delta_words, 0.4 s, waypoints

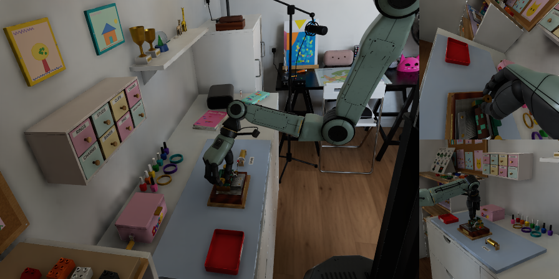R -35 694 916, 0 100 0, -77 0 -64, 20, tips 21 36 148, 31 74 150, 7 76 149, -13 50 69. Camera 1658, -6 49 87, 99 12 0

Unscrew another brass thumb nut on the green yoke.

R up 24 away 1 tipnear 2 cw 1 tipleft 4 open 15t499493500i499509500m500508500r500499506
